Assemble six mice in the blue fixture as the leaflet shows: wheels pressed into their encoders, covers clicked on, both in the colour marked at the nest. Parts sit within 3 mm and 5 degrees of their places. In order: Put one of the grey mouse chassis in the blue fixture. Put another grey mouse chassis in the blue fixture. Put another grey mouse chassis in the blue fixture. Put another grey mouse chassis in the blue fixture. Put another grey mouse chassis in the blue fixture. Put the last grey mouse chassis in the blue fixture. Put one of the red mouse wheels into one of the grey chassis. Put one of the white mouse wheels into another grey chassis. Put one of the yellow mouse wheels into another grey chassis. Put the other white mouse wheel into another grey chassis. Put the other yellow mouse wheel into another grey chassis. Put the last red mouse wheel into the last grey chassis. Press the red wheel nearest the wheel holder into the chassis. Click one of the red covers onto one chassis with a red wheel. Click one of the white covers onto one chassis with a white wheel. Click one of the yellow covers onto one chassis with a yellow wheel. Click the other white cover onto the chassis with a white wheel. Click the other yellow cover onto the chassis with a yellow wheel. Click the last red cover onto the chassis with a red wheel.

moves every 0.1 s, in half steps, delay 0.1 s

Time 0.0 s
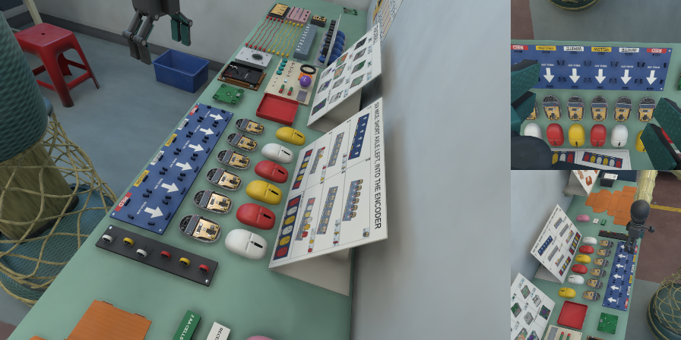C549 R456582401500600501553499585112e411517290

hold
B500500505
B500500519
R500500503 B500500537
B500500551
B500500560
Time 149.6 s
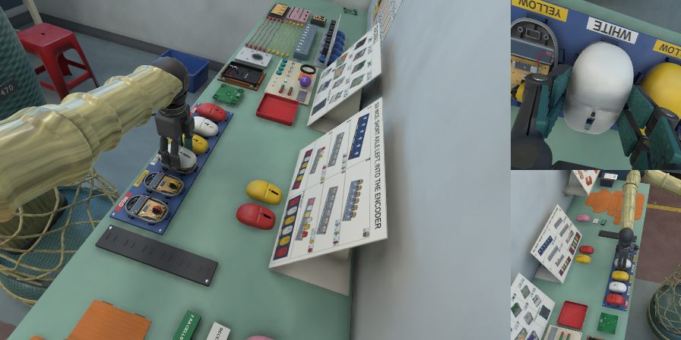C549 R463645382499600502529498596063e434555270

R501518501
R500512503
R499510501
R500508503
R500510503
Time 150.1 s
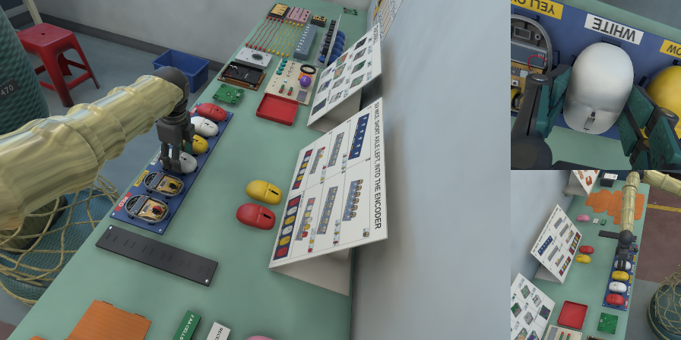C549 R463650382500600503529497596062e434558270

R500518503
R499526501
R499526501
R500526503
hold
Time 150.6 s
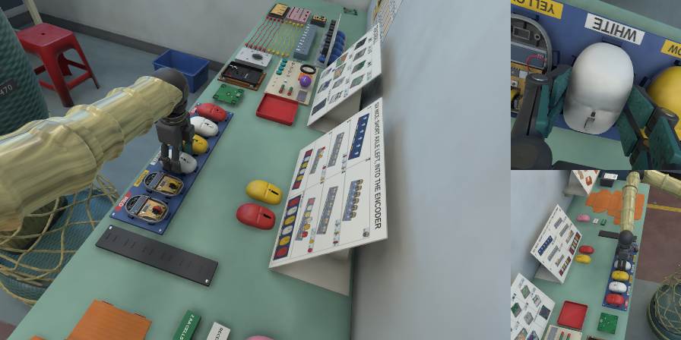C549 R463650382500600503529497596062e434558269

hold
R499514501
R499504501500500500512
R499502501
hold
hold
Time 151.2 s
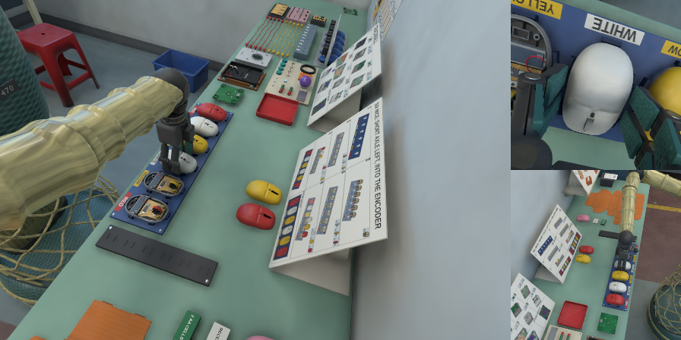C549 R463651382500600503528497596075e434558270

hold
hold
R500482500
R504466499
R530460490e493488493
R559464483
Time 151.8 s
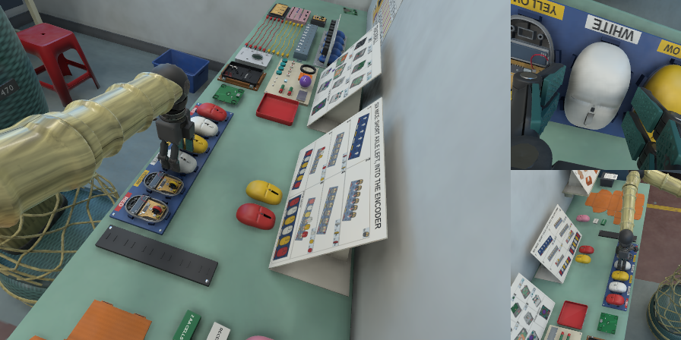C549 R463647382500600503529497596074e434556269

R585478478
R598492474499500499500
R601498471
R602500469
R603500471497498497500e514518517
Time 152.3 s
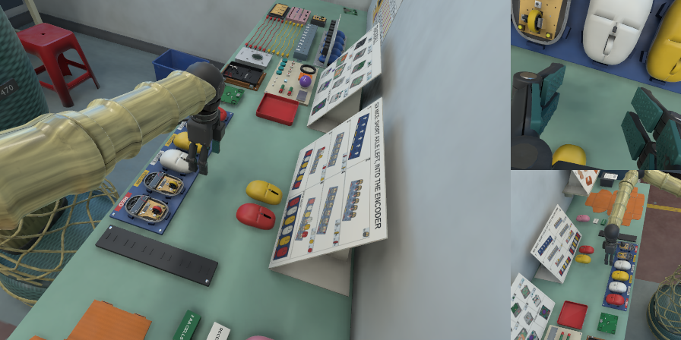C549 R485642376500600502529498596074e434556270

R603500471
R603502471
R601502471499500496500
R593506472
R581512476
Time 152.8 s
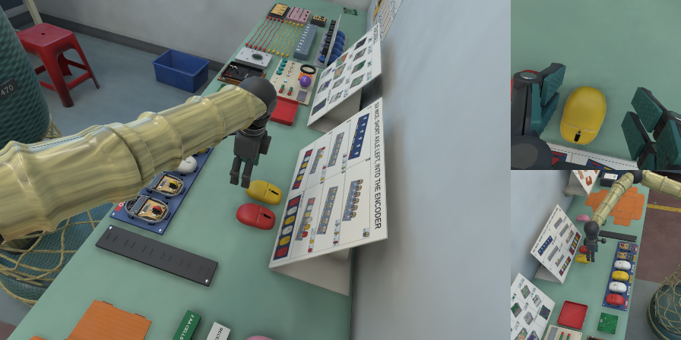C549 R513642367501600501528499596074e438560276

R558522485
R535528490
R516518496
hold
hold
